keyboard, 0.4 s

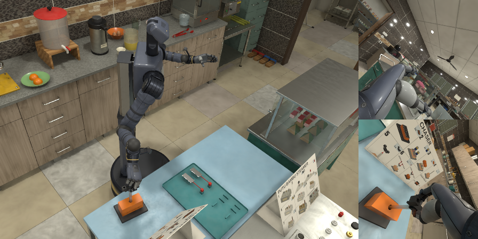R -134 1316 921, -34 91 -24, 51 -3 -86, 14, tips 15 31 124, 25 59 126, 7 61 125, -9 40 60, -20 37 55. L 327 1138 1929, 51 -8 -86, -80 33 -50, 96, tips 15 12 123, 21 -106 124, 4 -106 125, -13 -107 122, -28 -104 102. Base. Camera 2308, 6 67 74, 100 -9 0

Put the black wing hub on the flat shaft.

R> d1 f9 w1 x14
